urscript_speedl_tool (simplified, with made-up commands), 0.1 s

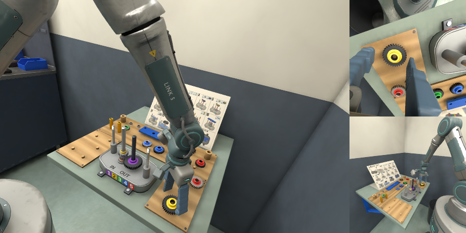R 53 461 369, -5 100 7, -49 -9 87, 73. Base. Camera 503, 7 45 89, 99 -16 0

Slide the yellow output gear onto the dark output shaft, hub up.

speedl(in_tool([0.003, -0.001, 0.089, 0.00, 0.00, 0.00]), a=5)
rq_move(49)
set_base([0.000, 0.000, 0.00])
